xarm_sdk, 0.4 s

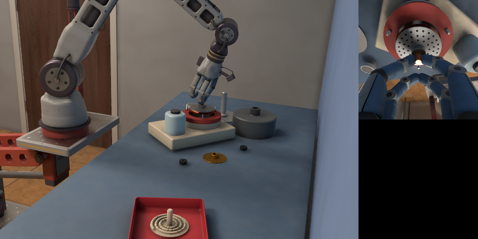R 730 195 141, -34 6 -94, -17 -99 0, 6, tips 18 -10 146, 18 12 146, -18 5 145, -18 -4 145. Camera 1111 -1124 551, -30 89 -34, 94 34 4
arm.set_servo_cartesian([730.2, 195.4, 140.8, 179.8, 20.3, -9.8])
arm.set_gripper_position(43)
arm.move_thumb(18.1, -10.3, 145.8)
arm.move_index(18.4, 12.1, 146.0)
arm.move_middle(-18.4, 5.3, 144.9)
arm.move_ring(-18.4, -4.5, 145.1)

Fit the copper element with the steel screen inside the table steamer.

arm.set_servo_cartesian([731.1, 195.1, 121.7, 179.8, 20.2, -9.8])
arm.set_gripper_position(0)
arm.move_thumb(18.1, 10.2, 135.1)
arm.move_index(18.4, -18.3, 128.4)
arm.move_middle(-18.4, -21.8, 127.7)
arm.move_ring(-18.4, 23.6, 127.0)
